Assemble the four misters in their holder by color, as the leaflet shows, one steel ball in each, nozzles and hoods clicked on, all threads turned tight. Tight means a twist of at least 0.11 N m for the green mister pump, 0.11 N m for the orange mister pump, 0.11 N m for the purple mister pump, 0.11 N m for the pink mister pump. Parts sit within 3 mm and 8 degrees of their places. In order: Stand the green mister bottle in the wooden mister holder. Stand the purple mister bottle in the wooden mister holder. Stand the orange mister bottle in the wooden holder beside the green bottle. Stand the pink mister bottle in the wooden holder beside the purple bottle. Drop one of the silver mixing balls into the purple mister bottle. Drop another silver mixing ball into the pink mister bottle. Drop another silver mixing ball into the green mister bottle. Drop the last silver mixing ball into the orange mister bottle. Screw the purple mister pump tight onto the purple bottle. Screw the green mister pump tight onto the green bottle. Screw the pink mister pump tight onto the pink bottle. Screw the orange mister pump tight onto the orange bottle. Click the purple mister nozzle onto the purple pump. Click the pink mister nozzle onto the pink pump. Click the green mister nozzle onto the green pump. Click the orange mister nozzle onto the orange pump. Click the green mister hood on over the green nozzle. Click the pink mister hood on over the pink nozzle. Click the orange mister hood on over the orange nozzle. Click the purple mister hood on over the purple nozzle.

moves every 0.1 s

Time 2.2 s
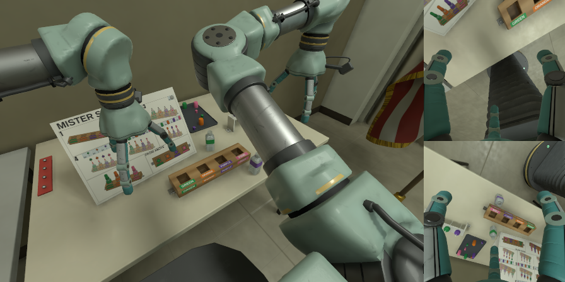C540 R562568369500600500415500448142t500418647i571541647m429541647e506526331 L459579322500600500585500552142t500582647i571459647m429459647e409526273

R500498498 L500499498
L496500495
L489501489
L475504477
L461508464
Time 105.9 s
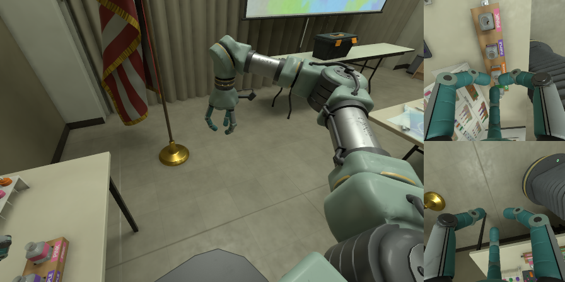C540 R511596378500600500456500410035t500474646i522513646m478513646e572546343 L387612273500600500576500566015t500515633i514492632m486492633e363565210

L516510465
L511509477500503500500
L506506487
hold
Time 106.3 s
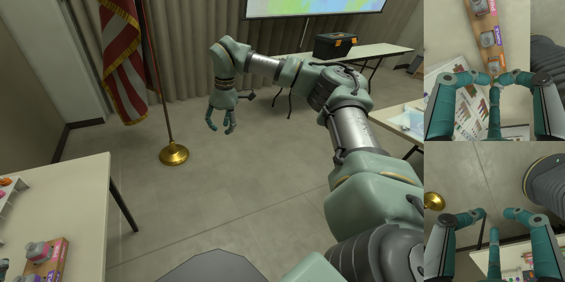C540 R511596378500600500456500410035t500474646i522513646m478513646e572546343 L390615266500600500578500563015t500515633i514492632m486492633e363567202

hold
hold
B500500501
B498499509
B494497525
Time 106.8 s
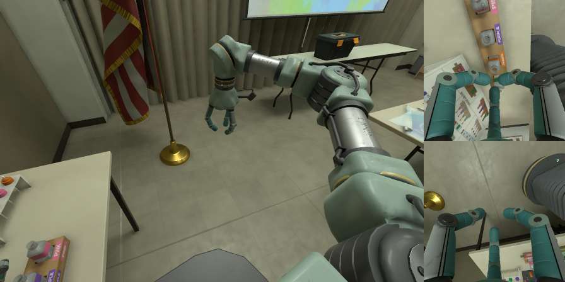C540 R511596378500600500456500410035t500474646i522513646m478513646e573546342 L390615266500600500578500563015t500515633i514492632m486492633e362567203

B490494543
B487492558
B486491568
L501499499 B485490572
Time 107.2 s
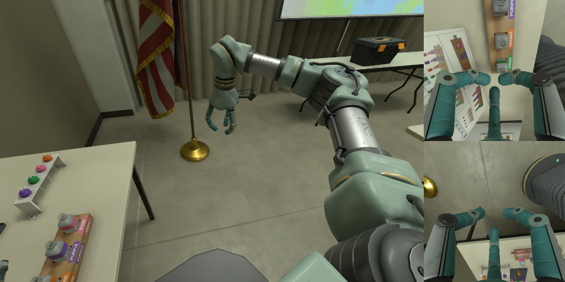C540 R511596378500600500456500410035t500474646i522513646m478513646e574546341 L390615266500600500578500563015t500515633i514492632m486492633e361567206

B485490570
B486491562
B489494550
B493496533
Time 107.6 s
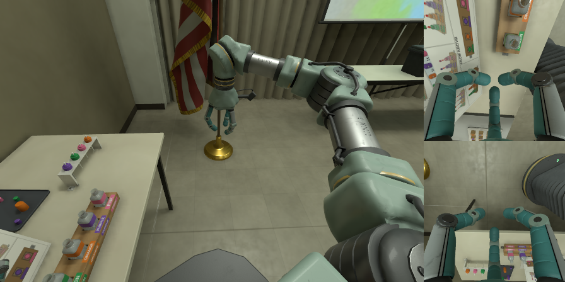C540 R511596378500600500456500410035t500474646i522513646m478513646e572546342 L390615266500600500578500563015t500515633i514492632m486492633e362567204

B497498516
B497499513
B494499525
B489498545
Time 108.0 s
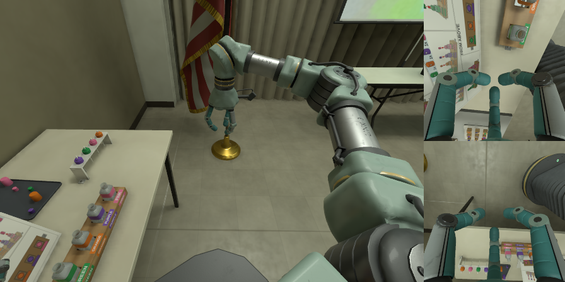C540 R511597378500600500456500410035t500474646i522513646m478513646e573546341 L390616266500600499578500563015t500515633i514492632m486492633e362567204

B485497560
B482497569
B482496572
B483496569
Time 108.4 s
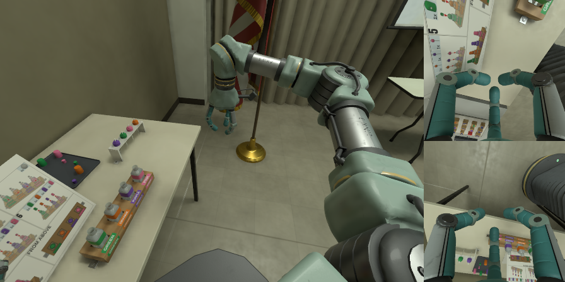C540 R511596378500600501456501410035t500474646i522513646m478513646e575546342 L390615266500600500578500563015t500515633i514492632m486492633e362567207

B485496561
B488498548
B492499531
hold
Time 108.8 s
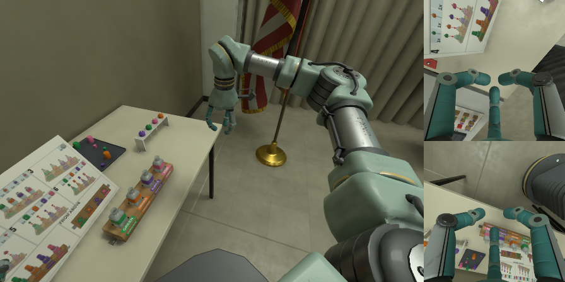C540 R511596378500600500456500410035t500474646i522513646m478513646e572546343 L390615266500600500578500563015t500515633i514492632m486492633e362567203

hold
hold
hold
hold
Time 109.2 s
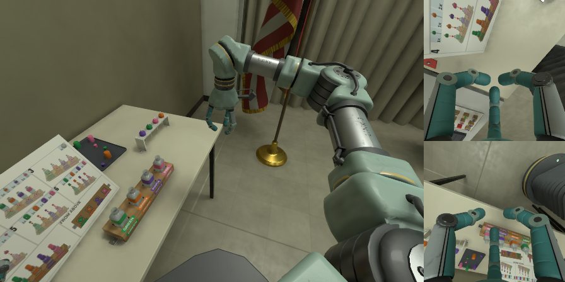C540 R511596378500600500456500410035t500474646i522513646m478513646e572546342 L390616266500600500578500563015t500515633i514492632m486492633e363567202

hold
hold
hold
hold
L498492497
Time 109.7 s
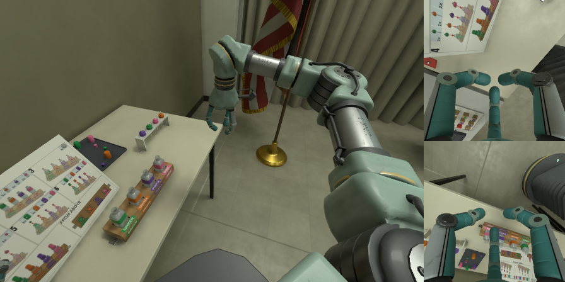C540 R511596378500600500456500410035t500474646i522513646m478513646e572546343 L390615266500600500578500563015t500515633i514492632m486492633e363567202

L494486492500501500500
L482484479
L470490466500502500500
L458500456500503500500
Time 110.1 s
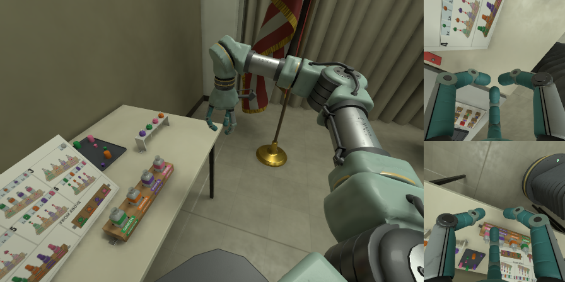C540 R511596378500600500456500410035t500474646i522513646m478513646e572546342 L386612261500600500578500562015t500515633i514492632m486492633e362564195

L453509451500503500500
L447517451500504500500
L443521453
L437523460500504500500
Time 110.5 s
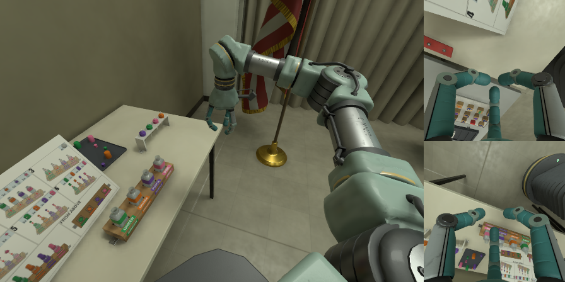C540 R511596378500600500456500410035t500474646i522513646m478513646e572546343 L369616246500600500581500559015t500515633i514492632m486492633e365561176

L432523468500504501500
L429524482500504501500
L427524495500503501500
L429526506500503501500
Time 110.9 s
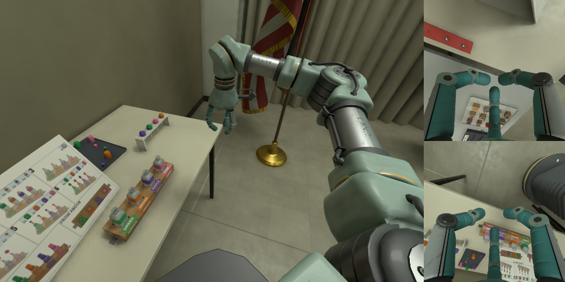C540 R511596378500600500456500410035t500474646i522513646m478513646e572546343 L347624238500600500583499556015t500515633i514492632m486492633e367562171

L433529513500504501500
L445540515500504501500
L458551514500504501500
L475562510
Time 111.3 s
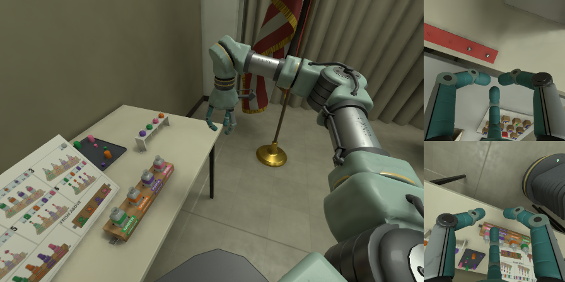C540 R511596378500600500456500410035t500474646i522513646m478513646e572546343 L327636242501600500585499552015t500515633i514492632m486492633e364568183

L488565507
L497556504500500501500
L501541502
L502522501
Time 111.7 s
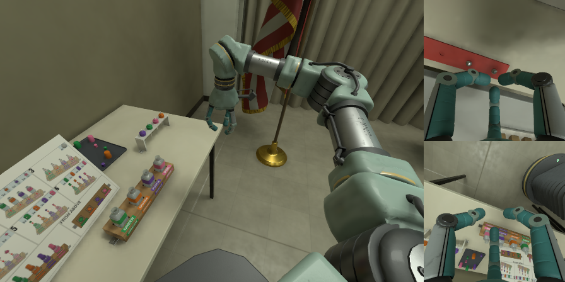C540 R511596378500600500456500410035t500474646i522513646m478513646e572546343 L323656244500600500586500552015t500515633i514492632m486492633e365576190

L502509500
hold
hold
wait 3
L502498500
